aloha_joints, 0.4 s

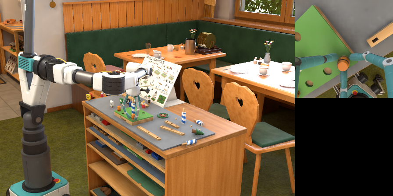R joints 100 87 -96 113 -89 81 15, 435 -384 816, 6 8 -99, -98 -17 -7, 29, tips 0 -21 199, 17 10 199, -19 11 199. Torso joints 246. Base. Camera -986 -1862 1628, 68 66 -32, 69 -72 0
[1.740, 1.524, -1.680, 1.967, -1.556, 1.413, 0.264, 0.16, 0.000, -0.021, 0.199, 0.017, 0.010, 0.199, -0.019, 0.011, 0.199, 0.246, 0.000, 0.000, 0.000]

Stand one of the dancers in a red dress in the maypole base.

[1.744, 1.523, -1.675, 1.968, -1.553, 1.420, 0.266, 0.21, 0.000, -0.024, 0.199, 0.021, 0.012, 0.199, -0.022, 0.013, 0.199, 0.246, 0.000, 0.000, 0.000]
